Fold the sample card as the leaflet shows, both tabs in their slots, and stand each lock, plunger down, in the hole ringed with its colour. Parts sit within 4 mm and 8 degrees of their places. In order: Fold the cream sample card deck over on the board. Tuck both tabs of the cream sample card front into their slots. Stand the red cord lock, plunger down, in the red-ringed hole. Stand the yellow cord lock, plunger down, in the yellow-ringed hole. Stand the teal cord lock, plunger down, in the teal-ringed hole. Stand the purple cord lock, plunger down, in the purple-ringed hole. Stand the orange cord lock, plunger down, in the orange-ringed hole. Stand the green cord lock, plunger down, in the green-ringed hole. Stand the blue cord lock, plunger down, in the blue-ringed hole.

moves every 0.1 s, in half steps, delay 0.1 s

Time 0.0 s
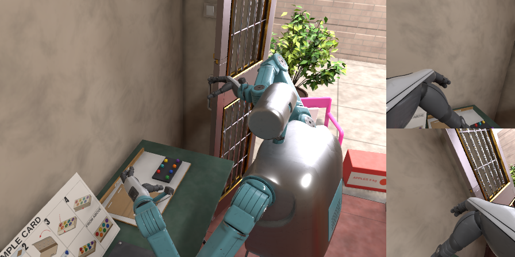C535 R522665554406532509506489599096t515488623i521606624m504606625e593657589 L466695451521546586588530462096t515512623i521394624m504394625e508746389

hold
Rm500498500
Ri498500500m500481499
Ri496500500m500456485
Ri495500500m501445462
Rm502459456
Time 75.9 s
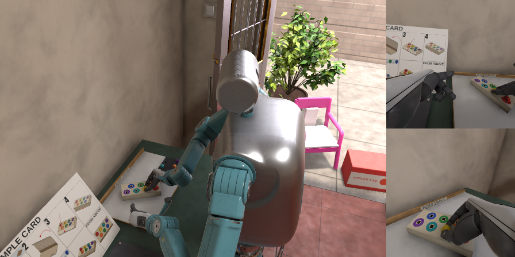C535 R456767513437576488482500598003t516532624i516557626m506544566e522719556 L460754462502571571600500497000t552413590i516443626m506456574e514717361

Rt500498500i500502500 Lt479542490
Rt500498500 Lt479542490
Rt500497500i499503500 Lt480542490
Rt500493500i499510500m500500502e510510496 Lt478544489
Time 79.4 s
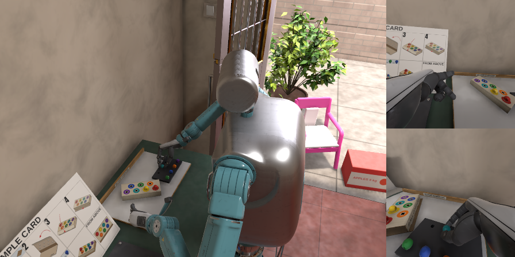C535 R469771555477576439406500535005t515531625i516559627m506544574e557692596 L460754462502571571600500497000t552413590i516444626m506456574e514717361

Rt500506498i501492497m500500499 Lt478544489
Rt500510497i502488495m500500497 Lt478544488
Rt501511496 Lt479542489
Rt500510497i501490496m500500497 Lt480542490
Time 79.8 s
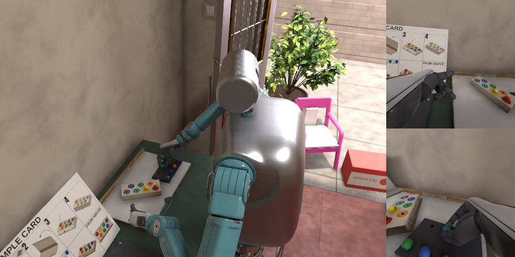C535 R469771555477576440406500535003t516532625i516557626m506544572e557693596 L460754462502571571600500497000t552413590i516444626m506456574e514717361

R500498500m500500497 Lt478544488
R500490498t500506498i501492497m500500497 Lt479542490
R497472494500504498500t500505499i501494498m500500497 Lt479543489
R489456481499512496500m500500497 Lt478544489
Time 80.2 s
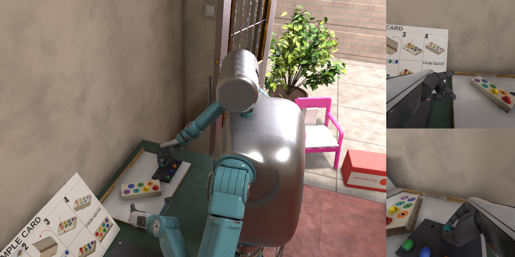C535 R469770555477577440406500535003t515532624i516557626m507544569e557692596 L460754462502571571600500497000t552413590i516444626m506456574e514717361

R477446459501526492500t501506499m500500497 Lt479542490
R466452435500542486500e449492496 Lt479542490
R454474414499554480500t501507498i501493498e417526474 Lt480542490
R449492405499562478500t501509497i502491497m500500498e393556448 Lt478544489
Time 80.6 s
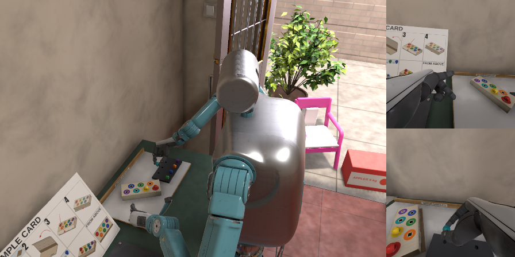C535 R463760545470578446417507556004t515532624i516557626m507544566e551687597 L460754462502571570600500497000t552413590i516444626m506456574e514717361

R448500399499566478500t501510497i502490497e378570418 Lt478544489
R446502399499568478500t501510497i502489496m500501498e372568392 Lt479542490
R446504401499568478500t501511497i502487496e377560371 Lt480542490
R451508408501560480500e396546366 Lt478544488
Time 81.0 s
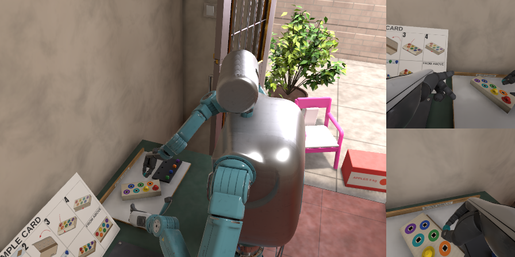C535 R452760525461583461454519587003t516533624i517557626m507545564e527700582 L460754462502571570600500497000t552413590i516444626m506456574e514717361

R465510431500544484500m500500499e431530391 Lt479542490
R477512455500528490500i501488495e460516425 Lt479542490
R488508476499516496500 Lt478544489
R494504487500508498500t501511497i501489496 Lt479542490
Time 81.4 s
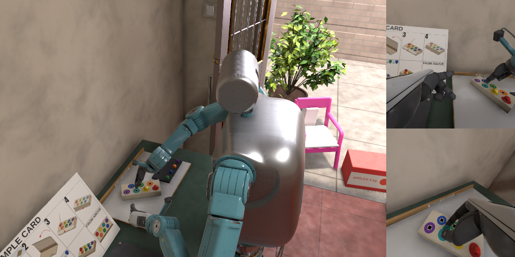C535 R445762512460587472483522596003t515533624i516556626m507545563e512707560 L460754462502571570600500497000t552413590i516444626m506456574e514717361

Rt501507498i501493497 Lt480542489
R498500498t501505499i501495499m500500501 Lt478544489
Rm500499502 Lt478544489
Ri501494498 Lt478544489
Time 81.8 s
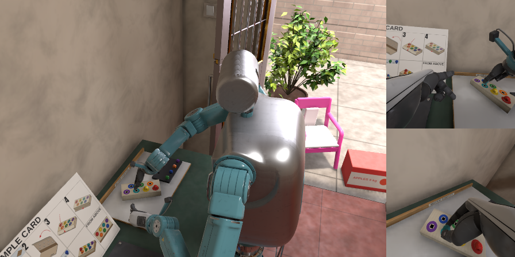C535 R444762511460588473485523596004t516532624i516557626m507545563e510707557 L460754462502571571600500497000t552413590i516444626m506456574e514717361

Rt500505499m500500502 Lt479542490
Lt480542489
Lt478544489
Lt479542490
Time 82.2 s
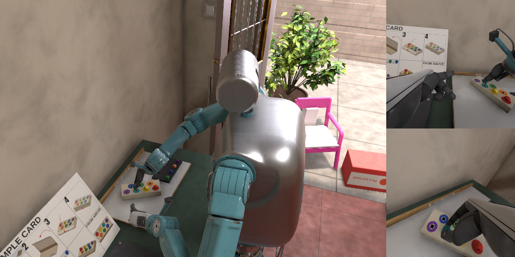C535 R444762511460588473485523596004t516532624i516557626m507545565e510707557 L460754462502571571600500497000t552413590i516444626m506456574e514717361

R500504502 Lt479542490
R501512504 Lt478544489
R501518506 Lt479542490
R499518504 Lt480542489
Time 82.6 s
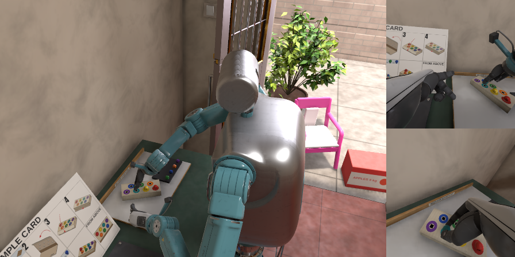C535 R444764512460588473485523596004t516532624i516557625m507545566e511708557 L460754462502571571600500497000t552413590i516444626m506456574e514717361

R498512502 Lt478544489
R498506500 Lt478544488
R496504503 Lt479542489
R496502503 Lt479542490
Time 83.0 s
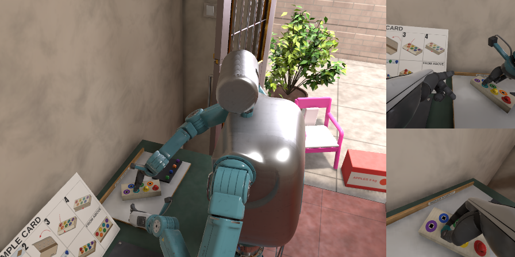C535 R444766512460588473485523596004t516532625i516557625m507545566e511709556 L460754462502571571600500497000t552413590i516444626m506456574e514717361

R496502503503500504500t501507498 Lt480542489
R500504500511500517500 Lt479542490
R507504495518500526500 Lt479543489
R511506492519500529500t500508498i501494498e522534482 Lt479542490
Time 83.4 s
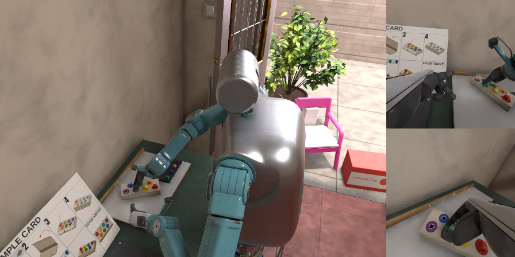C535 R443766513453585478484517597004t516532624i516556625m507545566e512709556 L460754462502571571600500497000t552413590i516444626m506456574e514717361

R509508493516500528500t500509498i501492498m500500499e527540480 Lt478544489
R507508495514500522500t500510497i501491497m500500498e523532480 Lt479542490
R507508495511500517500t501511497i502489497e516522485 Lt480542490
Rt501512497i502488496m500500498e509512491 Lt478544489
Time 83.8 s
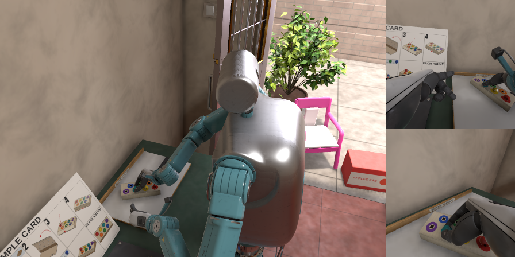C535 R444767512438578487482502598003t515533624i516557626m507545564e516716553 L460754462502571571600500497000t552413590i516444626m506456574e514717361

R504506497502500502500 Lt478544488
Lt479543489
Lt480542490
R500504500 Lt478544488
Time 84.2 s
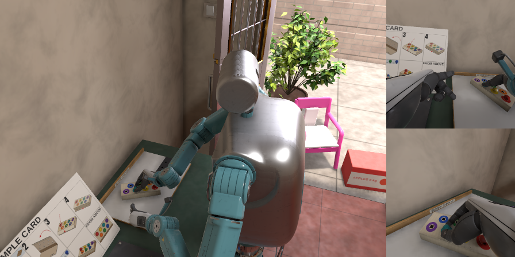C535 R445767512436576489482500598002t516533624i516557626m507545563e517717551 L460754462502571571600500497000t552413590i516444626m506456574e514717361

Lt479542490
Rt500507498i501492497 Lt479543489
Rt500502499i500498499 Lt478544489
R500502500t500499500i500501500e508508497 Lt479542490
Rt500498500i500501500 Lt479542490
Rt500498500i500502500 Lt480542490
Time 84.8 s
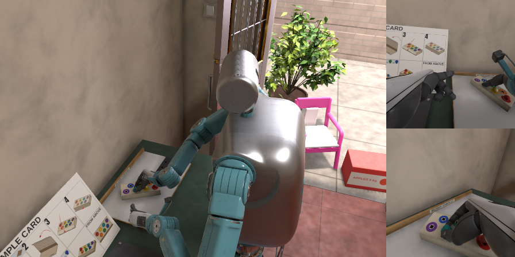C535 R445767512436576489482500598004t516532624i516558626m507545563e518718551 L460754462502571571600500497000t552413590i516444626m506456574e514717361

Rt500498500i500503500 Lt478544489
Rt499493500i499510500m500500502e510510496 Lt478544489
R500500500t499486500i499516499m500497504 Lt479542490
R502492500t498485500i498517499m500499507e514510498 Lt480542490
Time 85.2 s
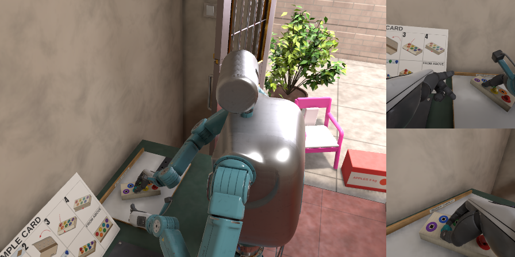C535 R445767512437576488482500598008t517530624i516561626m507545563e519719551 L460754462502571571600500497000t552413590i516444626m506456574e514717361

R503474504500498500500t499490500i499513499m500500506e517510505 Lt478544488
R513462516500492500500t499500500i500502500m499500506e530510526 Lt479542490
R534466549500478500500t500504500i500496501m499500505e552496577 Lt479542490
R553476579500464500500t500505500e576472626 Lt478544489
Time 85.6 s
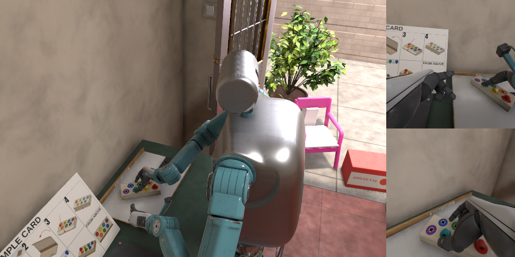C535 R446762513437577487479500598028t515517624i515577625m507543571e523721553 L460754462502571571600500497000t552413590i516444626m506456574e514717361

R568490599500452500500e596444651 Lt479542490
R575498606500448500500i500498500e612418649 Lt480542489
R577502607500446500500e620396631 Lt478544489
R577502607498446500500e619384605 Lt478544489
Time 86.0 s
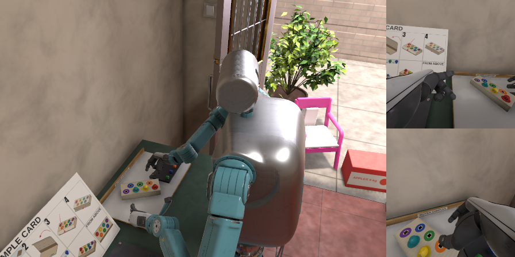C535 R459759531444577468450500587021t515522624i515573626m506543574e542710582 L460754462502571571600500497000t552413590i516444626m506456574e514717361

R577504607498446500500e613382578 Lt478544489
R574504602498448500500 Lt479542490
R562506588500456500500 Lt480543489
R552508573500464500500 Lt478544489
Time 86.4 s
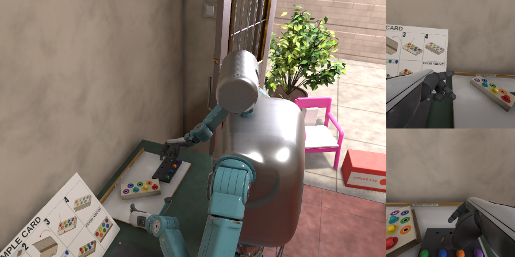C535 R476760553460576449421499561021t515522624i515572626m506543574e565687599 L460754462502571571600500497000t551413590i516444626m506456574e514717361

R542508560498468500500 Lt479542490
R533512543498476498500 Lt479542490
R522514527500486498500 Lt478544489
R515514520500490500500 Lt479542490
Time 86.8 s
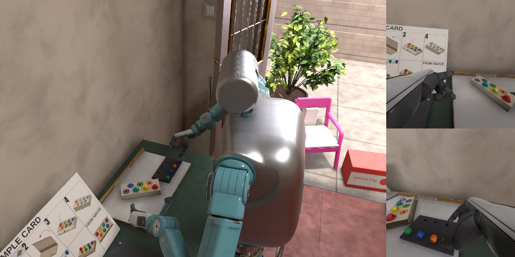C535 R486761565473576441409500541021t515522624i515572626m506543574e575680600 L460754462502571571600500497000t551413590i516444626m506456574e514717361

R513512520500490500500 Lt480542489
R511510521 Lt478544489
R504504512502498500500 Lt478544488
Lt479543489
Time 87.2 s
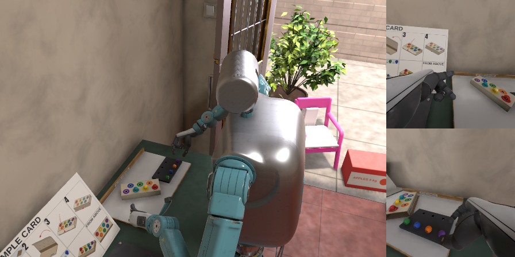C535 R489764569477576440406500535021t515522624i515572626m506543574e580686597 L460754462502571571600500497000t551413590i516444626m506456574e514717361

R500498500500500500500 Lt479542490
Lt480543489
Lt479542490
Lt479543489
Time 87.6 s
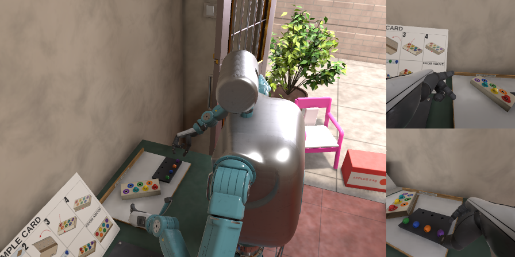C535 R489764570478577440406500535021t515522624i515572626m506543574e580686597 L460754462502571571600500497000t551413590i516444626m506456574e514717361

Lt479542490
Lt478544489
R497510494t500504500i500494500 Lt479543490
R494526485 Lt480542490
R491534479t500504500i500494500 Lt478544489
R493528481t500504500i500494500 Lt478544488
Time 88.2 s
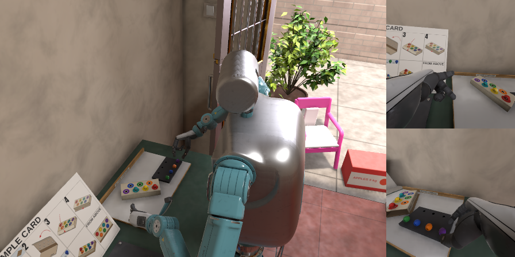C535 R488767568478576440406500535016t515525624i515568626m506543574e579688597 L460754462502571570600500497000t551413590i516444626m506456574e514717361

R496520488t500504500i500494500 Lt479543489
R499512492t500504500i501493500 Lt480542490
R499506496t500504500i501493500 Lt478544488
Rt500504500i501493500 Lt479542490
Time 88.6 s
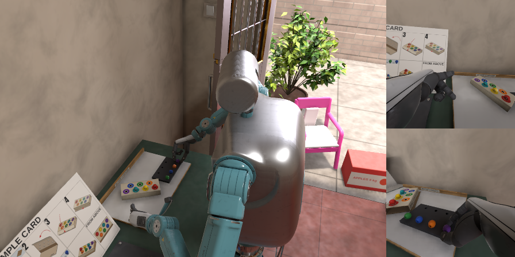C535 R487771565477577440406500535008t515529624i516561626m506543574e578692595 L460754462502571571600500497000t551413590i516444626m506456574e514717361

Rt500504500i501493500 Lt479543489
Ri500497499 Lt478544489
Rt500505498i501493497 Lt479542490
Rt500509497i501489496m500500497 Lt479542490
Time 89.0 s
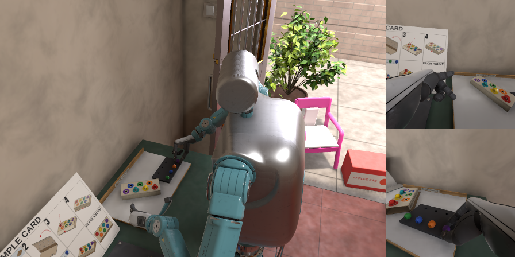C535 R487771565477577440406500535004t515531625i516558627m506543574e578692595 L460754462502571571600500497000t551413590i516444626m506456574e514717361

R500500500t501512496i502486495 Lt480542490
R500496500t501511497i502488496m501500497 Lt478544489
R497486496t501512496i502488495m501500497 Lt478544489
R493468493500502500500m500500497 Lt479542490
